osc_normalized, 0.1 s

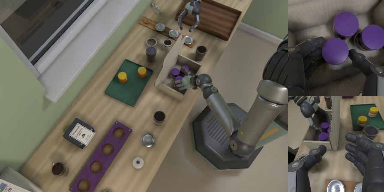R 592 -12 212, -29 81 -50, 94 33 -1, 37, tips 0 -29 145, 23 26 146, 0 26 146, -23 26 146. L 440 194 48, 58 -9 -81, -15 -99 0, 50, tips 0 33 145, 23 -29 146, 0 -35 147, -23 -28 146. Base. Camera 144 828 1288, 28 -30 -91, -74 -68 0

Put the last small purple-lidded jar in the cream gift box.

[0.000, 0.000, 0.000, 0.000, 0.000, 0.000, 0.40, 0.000, 0.000, 0.000, 0.000, 0.000, 0.000, 0.000, 0.000, 0.000, 0.000, 0.000, 0.000, 0.000, 0.000, 0.065, 0.000, 0.000, 0.000, 0.04, 0.000, 0.019, -0.001, 0.000, -0.023, 0.000, 0.000, -0.020, 0.000, 0.000, -0.026, 0.000, 0.000, 0.000, 0.000]
